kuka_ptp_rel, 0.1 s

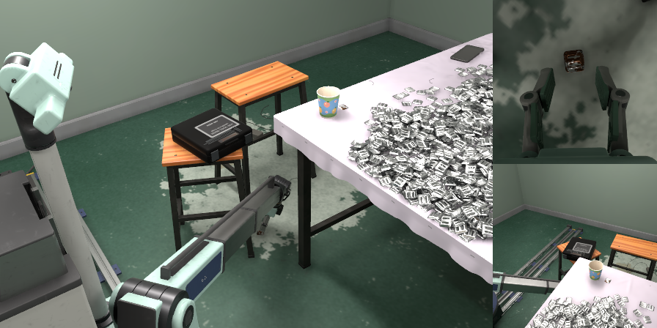R joints -37 70 269 276 21 -74 -103, 747 630 56, -24 24 -94, 72 69 0, 48. Torso joints 122. Base. Camera -144 -820 1542, 41 72 -57, 84 -53 -6

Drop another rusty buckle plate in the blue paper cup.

PTP_REL {A1 -0.06, A2 -0.11, A3 1.1, A4 1.1, A5 -0.10, A6 -0.24, A7 -1.04}
